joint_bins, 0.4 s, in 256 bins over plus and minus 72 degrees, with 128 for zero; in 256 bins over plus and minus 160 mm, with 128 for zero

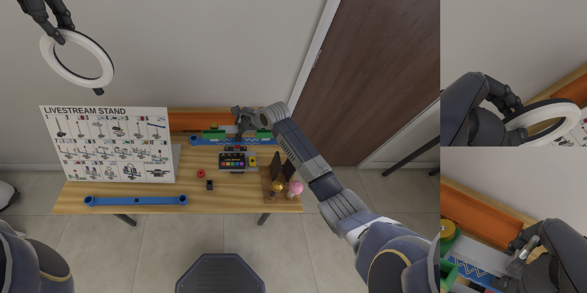R joints 23 38 -52 74 26 -58 32, 612 -76 199, 0 30 -96, 100 1 0, 20, tips 15 29 124, 24 64 125, 6 64 125, -10 40 61, -21 39 55. L joints 55 98 -52 71 74 -92 14, 578 363 577, 0 0 -100, -100 -1 0, 16, tips 16 -30 125, 26 -61 126, 5 -62 125, -10 -43 56, -22 -42 51. Torso joints 713. Base. Head 0 55. Camera 108 1 802, 57 0 -82, 0 -100 0

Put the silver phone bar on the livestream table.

128 138 130 138 133 112 133 15 128 128 128 128 128 128 128 128 128 128 129 126 127 129 126 128 128 128 128 128 128 128 3 128 128 128 128 128 128 128 128 128 128 128 128 128 128 128 129 128 128 128 128 128
